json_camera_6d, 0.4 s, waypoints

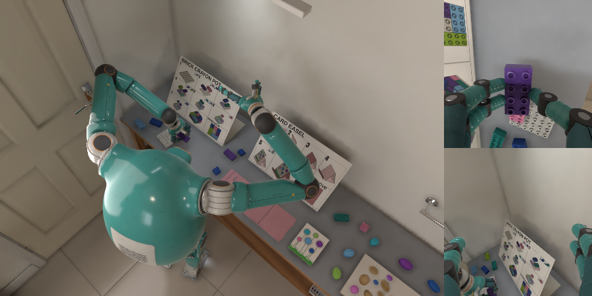R 68 -234 1308, -33 -64 69, 94 -16 30, 126, tips 0 -75 146, 12 74 147, -12 74 147. L -198 -61 1704, 15 34 93, -63 75 -17, 27, tips 0 22 145, 12 -22 146, -12 -22 147. Base. Camera 2281, 2 -52 -85
{"right": {"position": [0.068, -0.234, 1.308], "rotation": [0.084, -0.751, -0.655, 0.940, -0.158, 0.302], "gripper": 0.126, "thumb": [0.000, -0.075, 0.146], "index": [0.012, 0.074, 0.147], "middle": [-0.012, 0.074, 0.147]}, "left": {"position": [-0.198, -0.061, 1.704], "rotation": [0.758, 0.564, -0.328, -0.635, 0.753, -0.171], "gripper": 0.027, "thumb": [0.000, 0.022, 0.145], "index": [0.012, -0.022, 0.146], "middle": [-0.012, -0.022, 0.147]}, "base": [0.000, 0.000, 0.000]}

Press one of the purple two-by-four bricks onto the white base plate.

{"right": {"position": [0.068, -0.234, 1.308], "rotation": [0.084, -0.752, -0.654, 0.941, -0.157, 0.301], "gripper": 0.126, "thumb": [0.000, -0.075, 0.146], "index": [0.012, 0.074, 0.147], "middle": [-0.012, 0.074, 0.147]}, "left": {"position": [-0.304, -0.087, 1.730], "rotation": [0.654, 0.659, -0.371, -0.755, 0.591, -0.282], "gripper": 0.012, "thumb": [0.000, 0.011, 0.142], "index": [0.012, -0.014, 0.143], "middle": [-0.012, -0.013, 0.144]}, "base": [0.000, 0.000, 0.000]}
